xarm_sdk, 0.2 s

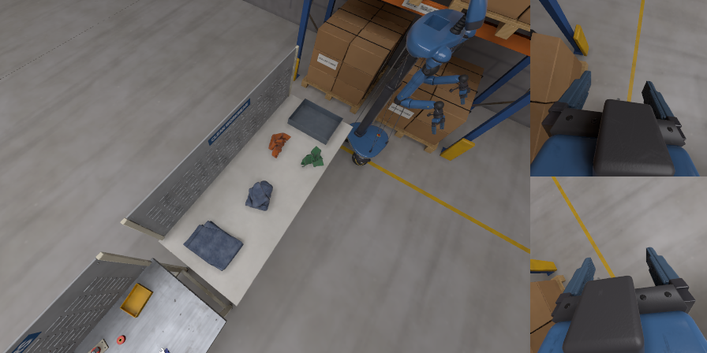R 467 -265 264, 65 -14 -74, -21 -98 0, 94. L 467 266 264, 66 14 -74, 21 -98 0, 94. Base. Camera 234 -2224 1799, -28 32 -91, 69 72 3
right.set_servo_cartesian([467.0, -264.8, 264.1, -179.8, -42.0, -12.3])
right.set_gripper_position(850)
left.set_servo_cartesian([466.7, 266.3, 263.7, -180.0, -42.1, 11.9])
left.set_gripper_position(850)
base.move(0.0, 0.0, 0.0)

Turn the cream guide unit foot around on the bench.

right.set_servo_cartesian([468.0, -265.4, 263.6, -179.8, -41.9, -12.3])
left.set_servo_cartesian([467.5, 265.7, 263.5, -179.9, -42.1, 11.9])
base.move(25.5, -1.5, -2.6)
